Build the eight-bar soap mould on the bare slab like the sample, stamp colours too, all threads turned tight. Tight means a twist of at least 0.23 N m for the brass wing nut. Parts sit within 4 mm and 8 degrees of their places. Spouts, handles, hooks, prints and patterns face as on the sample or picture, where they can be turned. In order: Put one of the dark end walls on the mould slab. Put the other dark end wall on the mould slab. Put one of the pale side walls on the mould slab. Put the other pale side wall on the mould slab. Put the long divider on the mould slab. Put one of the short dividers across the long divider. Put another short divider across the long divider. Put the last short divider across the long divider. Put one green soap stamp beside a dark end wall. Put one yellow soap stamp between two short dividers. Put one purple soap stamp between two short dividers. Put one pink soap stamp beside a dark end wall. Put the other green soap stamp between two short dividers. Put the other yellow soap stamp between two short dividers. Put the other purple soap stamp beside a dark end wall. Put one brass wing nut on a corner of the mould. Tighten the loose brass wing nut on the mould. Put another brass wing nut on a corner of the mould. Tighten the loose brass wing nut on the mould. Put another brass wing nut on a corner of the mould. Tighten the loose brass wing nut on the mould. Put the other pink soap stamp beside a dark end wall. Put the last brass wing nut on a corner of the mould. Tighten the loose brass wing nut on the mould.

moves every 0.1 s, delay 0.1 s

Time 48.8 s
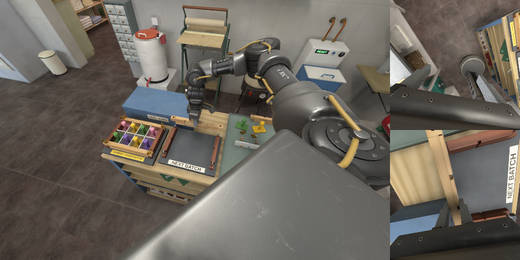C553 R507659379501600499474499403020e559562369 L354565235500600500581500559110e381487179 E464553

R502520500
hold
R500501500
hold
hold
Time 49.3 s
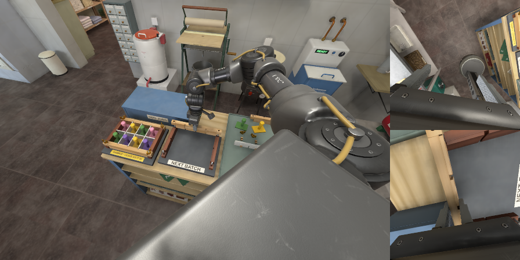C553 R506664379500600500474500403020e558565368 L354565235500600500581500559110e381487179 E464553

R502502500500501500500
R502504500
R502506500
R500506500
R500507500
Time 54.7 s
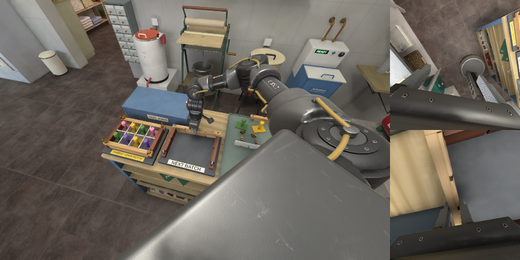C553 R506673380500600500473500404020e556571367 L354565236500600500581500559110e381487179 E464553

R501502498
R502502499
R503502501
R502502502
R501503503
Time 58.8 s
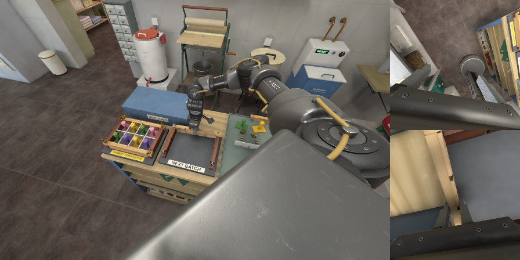C553 R506673380500600500473500404020e557572367 L354565236500600500581500559110e381487179 E464553

hold
R501501500500500499510
R501501500500500499508
hold
hold
R494500502
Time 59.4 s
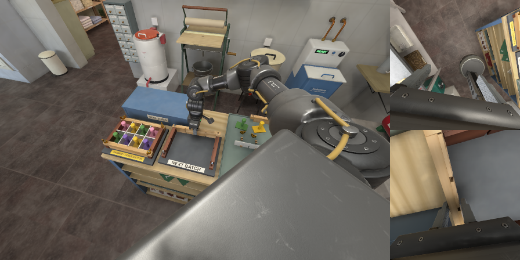C553 R507673379500600500473500404028e557572367 L354565236500600500581500559110e381487179 E464553

R485500504499500499500
R475500506499500498500
R469501508499500497500
R466502509500500497500
R466502509500500497500
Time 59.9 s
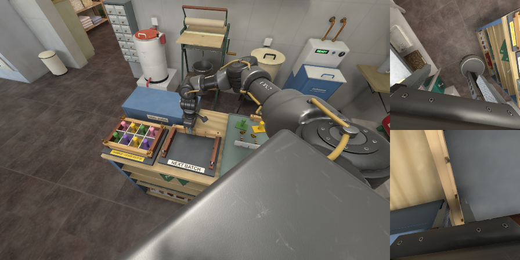C553 R498673382503600499473499404028e545573366 L354565235500600500581500559110e381487179 E464553

R470502508499500497500
R476501506
R486501504500500498500
R493500502
hold
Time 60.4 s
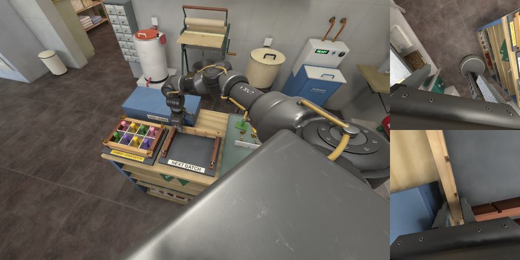C553 R485674385507600497473499404028e526575362 L354565236500600500581500559110e381487179 E464553

hold
hold
hold
R500500500500500500472
hold
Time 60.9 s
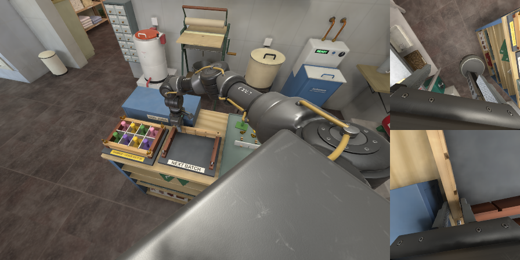C553 R484674386508600498473500404028e525575361 L354565235500600500581500559110e381487179 E464553

hold
R501500500
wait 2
R500498500501500502500
R500495500501500503500e509493506
R500493501501500504500
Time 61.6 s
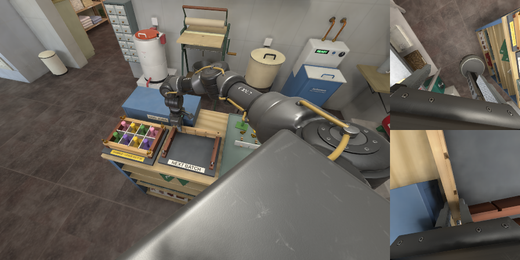C553 R484674385508600498473500404020e525575361 L354565235500600500581500559110e381487179 E464553

R500491501501499505500
R499488501501499505500
R499487501501499504500
R498486500501499503500
hold
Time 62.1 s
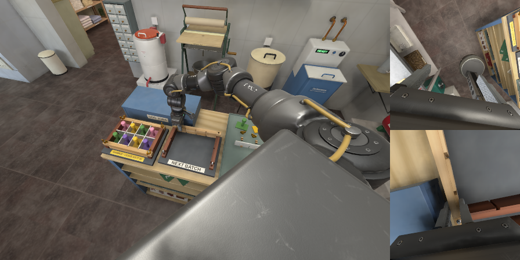C553 R484671386501600499474500403020e532571364 L354564235500600500581500559110e381487179 E464553

hold
hold
R499501500500500500500
R499500500
hold
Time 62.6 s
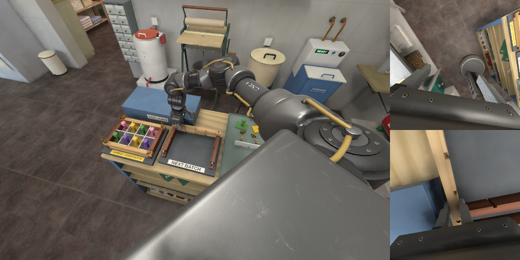C553 R484671386500600500474500403020e532571364 L354565235500600500581500559110e381487179 E464553

R499499500500500501500
R499500500500500502500
R499500500501500503500
R499502500
R499502500
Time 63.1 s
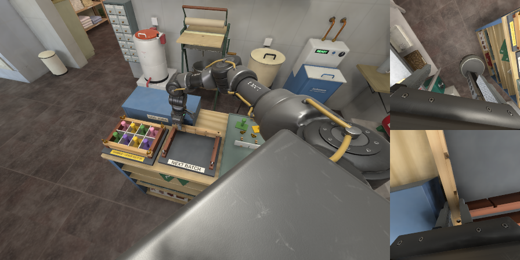C553 R484671386498600501474500403020e535571365 L354564236500600500581500559110e381487179 E464553

hold
hold
R499501500500500501500
hold
hold
R499498500500500502500
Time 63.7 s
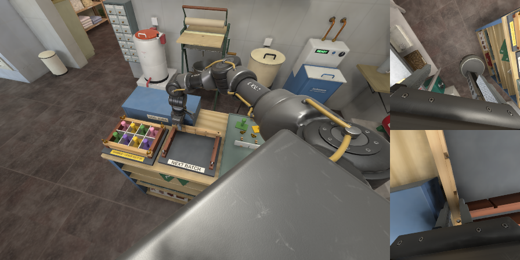C553 R484671386498600500474500403020e534572365 L354564235500600500581500559110e381487179 E464553

R498496501501500503500
R498496501501500503500
R498498501501500503500
hold
hold
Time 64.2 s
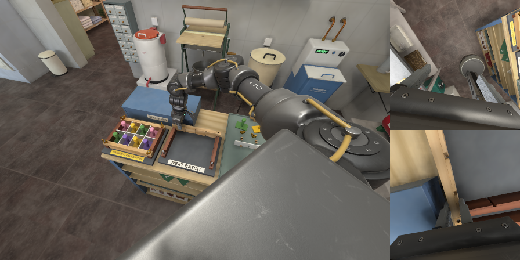C553 R484670386496600501474500403020e536571365 L354564235500600500581500559110e381487179 E464553

R499501500501500502500
R499503500
hold
hold
hold
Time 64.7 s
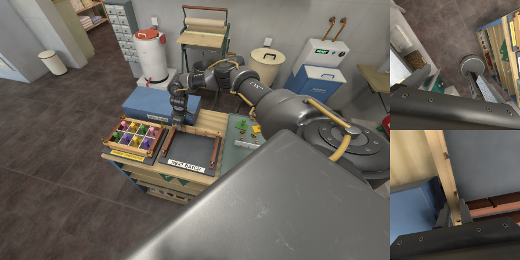C553 R484671386495600502474500403020e537572365 L354564236500600500581500559110e381487179 E464553

R498498501500500503500
R498496501501499504500
R498494501501499504500
R498494501501499504500
hold
R499499501501500502500
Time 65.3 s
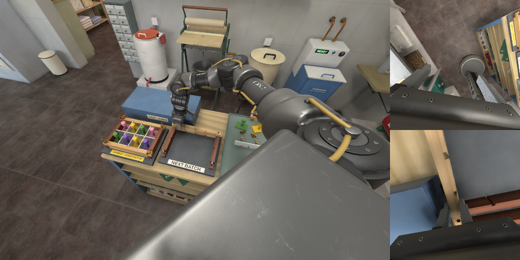C553 R484669386491600502474500403020e540571366 L354564235500600500581500559110e381487179 E464553

hold
hold
hold
R499501500500500500500
R499503500500501499500
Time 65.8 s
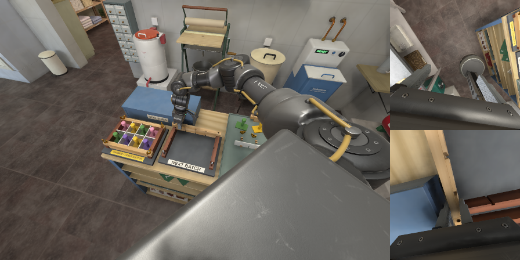C553 R484669386491600502474500403020e540571366 L354564236500600500581500559110e381487179 E464553

R499503500
R499503500499501499500
hold
R500502500500501500500
hold
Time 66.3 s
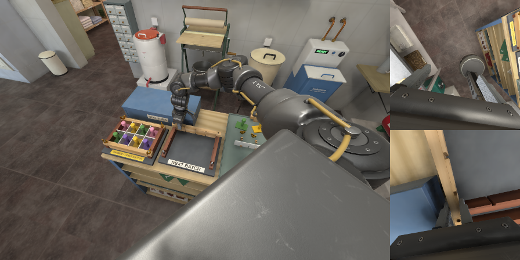C553 R484670386492600502473500404020e539572366 L354564236500600500581500559110e381487179 E464553

R499502500500502500500
R499503500500501500500
R499504500
hold
hold
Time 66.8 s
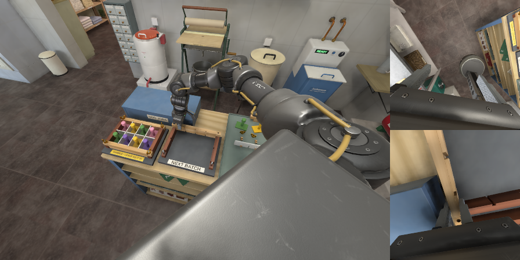C553 R483670386492600502473500404020e539572366 L354564236500600500581500559110e381487179 E464553

hold
R500502500
R501500500500500500500
R501499500
hold
R501499500
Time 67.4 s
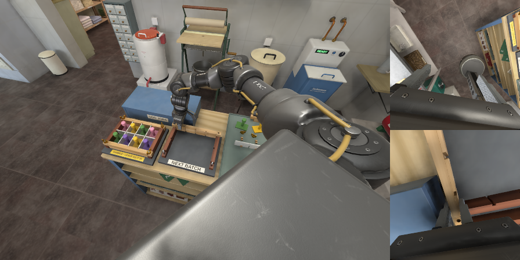C553 R484670386492600502473500404020e540571366 L354564235500600500581500559110e381487179 E464553

hold
hold
hold
hold
R501501500
R501501499500499500500
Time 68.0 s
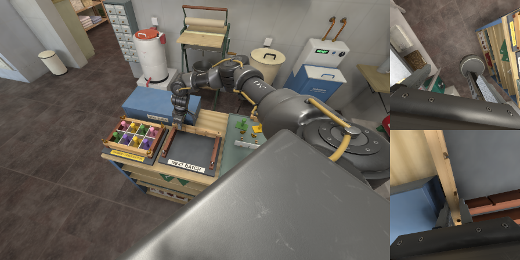C553 R484670386492600502473500404020e540572366 L354564235500600500581500559110e381487179 E464553

R501502499
hold
R500501500
R500501500
hold
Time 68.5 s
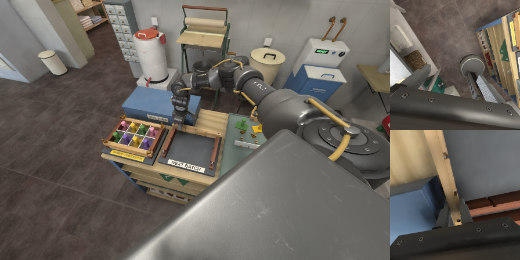C553 R484671386491600502474500404020e540572366 L354564235500600500581500559110e381487179 E464553

hold
hold
R500504500
R500509500499500499500
R500511499
R500509500
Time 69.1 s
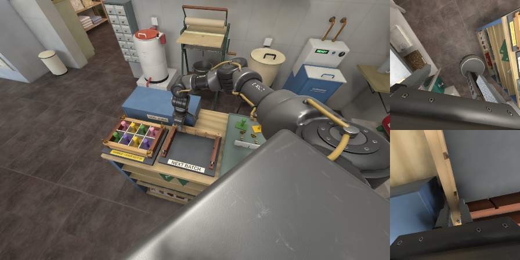C553 R484674386492600501474499404020e539574365 L354564235500600500581500559110e381487179 E464553

R501504500
hold
hold
R500499500500500499500
hold
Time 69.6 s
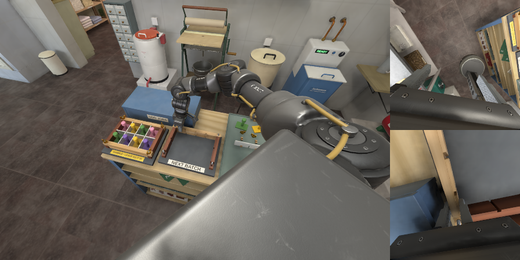C553 R484675386492600502474499404020e539575365 L354564235500600500581500559110e381487179 E464553

hold
R500500500500500500510
R500500500500500500508
R501500500
hold
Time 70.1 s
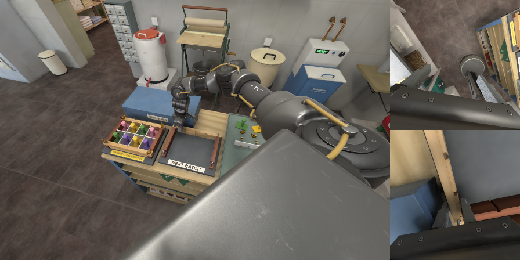C553 R484675386492600502474500404028e538575365 L354564236500600500581500559110e381487179 E464553

hold
hold
R500488500500500500504
R500475500
R501457500e511471508
R506446499
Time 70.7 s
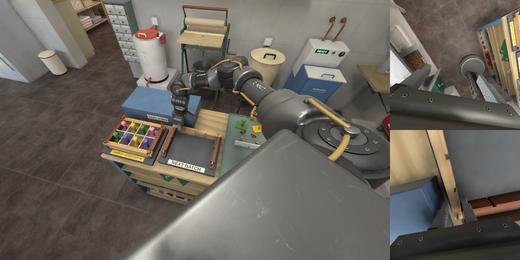C553 R484669386492600502474500404032e540572366 L354565235500600500581500559110e381487179 E464553

R518441498
R534448497
R551464496500500499500
R563481494
R568494493499500498500
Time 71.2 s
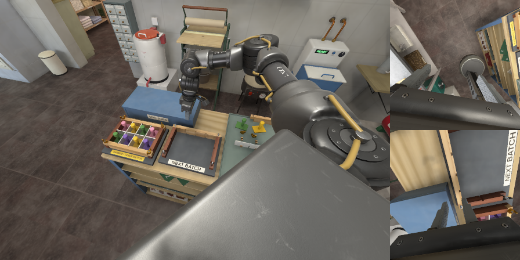C553 R503644384493600503474501404032e563556369 L354565236500600500581500559110e381487179 E464553

R569499493e561494490
R569500494e562494485
R568500495499500499500e560495481
R568500497
R568500499
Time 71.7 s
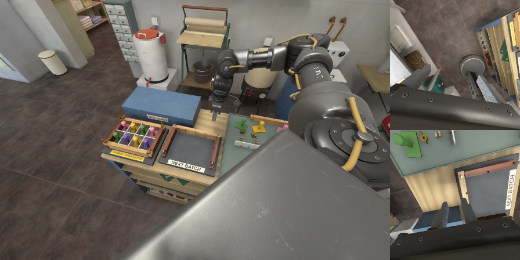C553 R537644381495600501474500404032e594554361 L354565235500600500581500559110e381487179 E464553

R569500503499500498500
R568500506
R568500509
R568500511500500499500
R566500514
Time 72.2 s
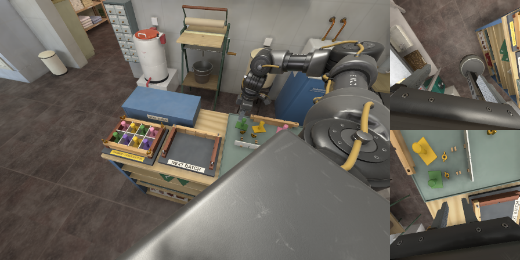C553 R568644384496600500474499404032e613553349 L354565235500600500581500559110e381487179 E464553

R567500517500500498500
R566500520
R564500522
R565500523500500498500
R563502523
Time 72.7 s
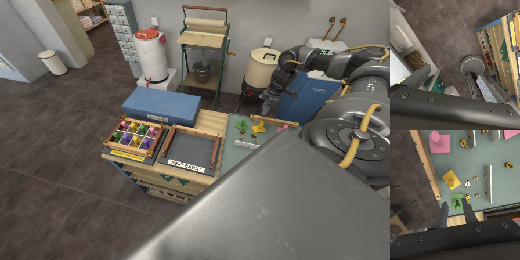C553 R602644393498600500474500403032e623553340 L354565235500600500581500559110e381487179 E464553

R561511522
R556522521
R541535516500500498500e472517524
R526544511
R511539506
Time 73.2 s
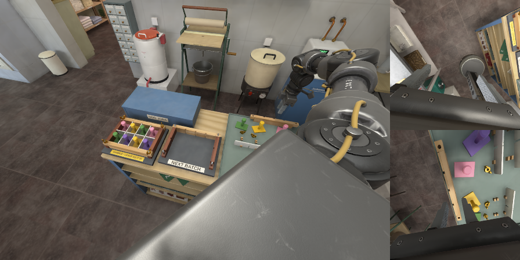C553 R629654402499600499474499403032e615557347 L354564235500600500581500559110e381487179 E464553

R503528501
R499513500
hold
R499501500
hold
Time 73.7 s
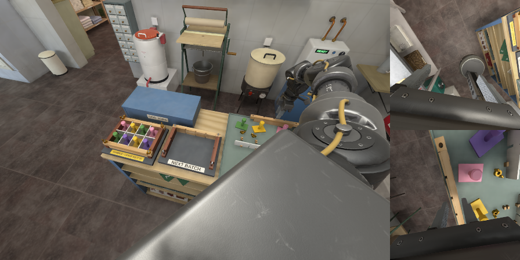C553 R631664403500600500474500403032e609565351 L354564236500600500581500559110e381487179 E464553

hold
hold
R500511501
R501522501
R501530501
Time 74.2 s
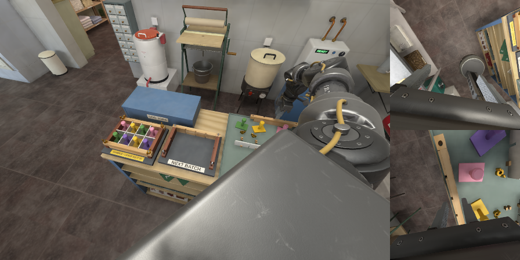C553 R630667404500600500474500403032e608566351 L354564236500600500581500559110e381487179 E464553

R500530501
R500525500
R500518500
R500509500
R500503499
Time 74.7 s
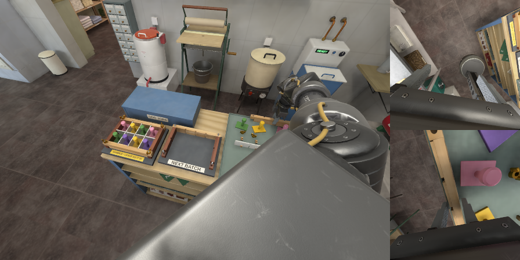C553 R630679403500600499474499403032e599581352 L354564235500600500581500559110e381487179 E464553

hold
hold
hold
R500500500500499500468
hold
hold
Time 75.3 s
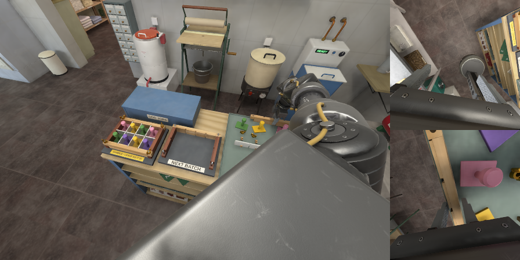C553 R631679403500600500475500403032e599581352 L354564235500600500581500559110e381487179 E464553

hold
hold
hold
hold
hold
hold
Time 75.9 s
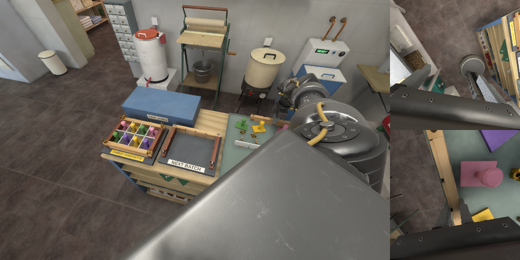C553 R631679403500600500475500403020e599581352 L354564235500600500581500559110e381487179 E464553

hold
R500493500
R500482501
R500465500
R500447499
R493441495
